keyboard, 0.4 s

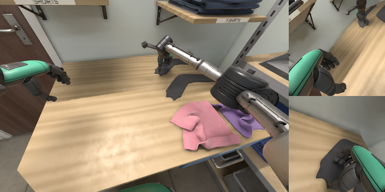R 124 391 623, 2 100 6, 36 -6 93, 51, tips 15 14 124, 21 79 125, 4 79 125, -13 80 122, -27 82 110. L -268 259 260, 8 96 25, -27 26 -93, 51, tips 15 -14 125, 21 -80 126, 4 -80 126, -13 -80 122, -28 -82 110. Base. Head -12 36. Camera 1232, 3 73 68, 100 -4 0

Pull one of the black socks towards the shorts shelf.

R> f18 w1
